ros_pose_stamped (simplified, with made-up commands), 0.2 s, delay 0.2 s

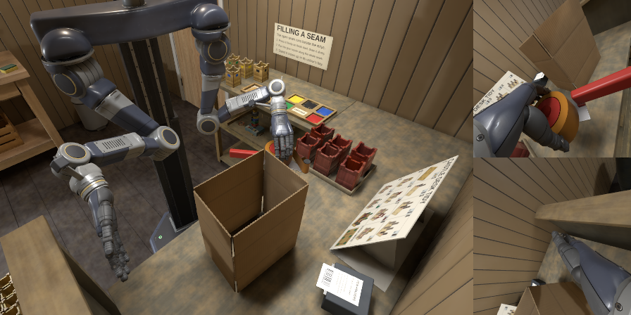R 543 -184 373, 56 80 -19, 66 -58 -48, 30, tips 56 104 74, 27 144 97, 4 153 102, -18 145 98, -39 123 85. L 314 340 181, 19 -10 -98, -88 43 -21, 96, tips 15 11 123, 21 -108 123, 4 -107 125, -13 -104 122, -28 -100 104. Base. Camera 927 -154 862, -65 34 -67, 49 87 -3
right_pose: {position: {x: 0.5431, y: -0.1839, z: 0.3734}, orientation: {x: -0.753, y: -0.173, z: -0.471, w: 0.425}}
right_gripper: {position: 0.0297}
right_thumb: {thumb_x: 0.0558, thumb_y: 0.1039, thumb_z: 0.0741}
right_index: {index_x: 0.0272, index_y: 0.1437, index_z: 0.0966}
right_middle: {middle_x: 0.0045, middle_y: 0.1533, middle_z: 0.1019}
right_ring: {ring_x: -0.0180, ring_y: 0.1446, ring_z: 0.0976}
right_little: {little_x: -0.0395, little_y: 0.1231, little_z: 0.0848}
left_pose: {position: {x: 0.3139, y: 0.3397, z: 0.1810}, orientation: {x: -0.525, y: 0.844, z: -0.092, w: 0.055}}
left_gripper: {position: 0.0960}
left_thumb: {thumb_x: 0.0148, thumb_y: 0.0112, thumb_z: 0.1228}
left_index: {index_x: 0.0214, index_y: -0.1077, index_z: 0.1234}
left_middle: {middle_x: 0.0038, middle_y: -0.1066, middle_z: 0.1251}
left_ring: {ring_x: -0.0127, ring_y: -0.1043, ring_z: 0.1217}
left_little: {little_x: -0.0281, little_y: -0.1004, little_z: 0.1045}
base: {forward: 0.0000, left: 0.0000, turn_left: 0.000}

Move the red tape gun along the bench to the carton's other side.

right_pose: {position: {x: 0.5416, y: -0.1856, z: 0.3741}, orientation: {x: -0.753, y: -0.173, z: -0.471, w: 0.426}}
right_gripper: {position: 0.0296}
right_index: {index_x: 0.0273, index_y: 0.1437, index_z: 0.0966}
right_middle: {middle_x: 0.0043, middle_y: 0.1530, middle_z: 0.1021}
left_pose: {position: {x: 0.3128, y: 0.3387, z: 0.1830}, orientation: {x: -0.525, y: 0.844, z: -0.092, w: 0.056}}
left_gripper: {position: 0.0882}
left_thumb: {thumb_x: 0.0119, thumb_y: -0.0139, thumb_z: 0.1259}
left_index: {index_x: 0.0195, index_y: -0.0850, index_z: 0.1283}
left_middle: {middle_x: 0.0047, middle_y: -0.0943, middle_z: 0.1261}
left_ring: {ring_x: -0.0117, ring_y: -0.0957, ring_z: 0.1234}
left_little: {little_x: -0.0281, little_y: -0.1005, little_z: 0.1046}
base: {forward: -0.0528, left: -0.0409, turn_left: -0.063}
